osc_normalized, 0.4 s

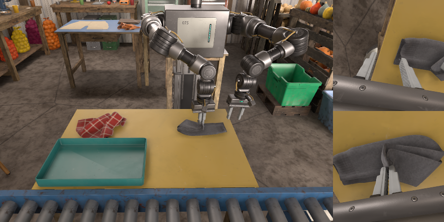R 490 11 870, -1 0 -100, 12 -99 0, 5. L 478 181 893, 1 -11 -99, 9 -99 11, 48. Base. Camera 1460 -195 1572, -84 2 -55, 2 100 1

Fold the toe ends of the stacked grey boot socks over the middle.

[0.042, 0.075, -0.097, -0.005, -0.005, 0.001, 0.68, 0.000, 0.000, 0.000, 0.000, 0.000, 0.000, 0.12, 0.000, 0.000, 0.000]
